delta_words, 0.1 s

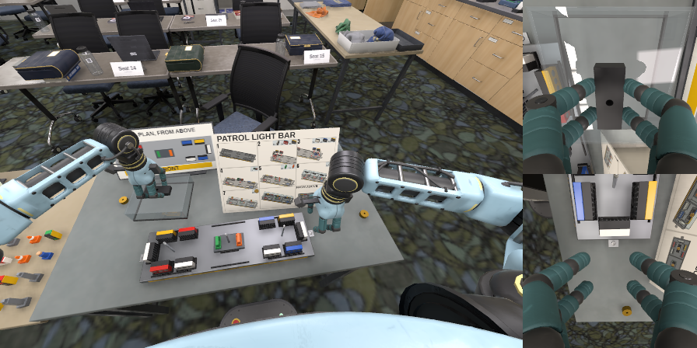R 171 530 241, 0 100 0, -14 0 99, 41, tips 19 -28 131, 19 29 131, -19 28 131, -19 -28 131. L -342 534 344, -1 100 1, -5 -1 100, 24, tips 19 20 130, 19 -21 130, -19 -20 130, -19 20 130. Base. Camera 1531, 0 79 61, 100 0 0

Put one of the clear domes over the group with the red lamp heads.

R right 0 tipaway 0i500500500m500500500r500501500 L right 20 up 53 near 57 tipnear 1 ccw 1 tipright 1 close 14t500487495i500521491m500520492r500479491 B500500500
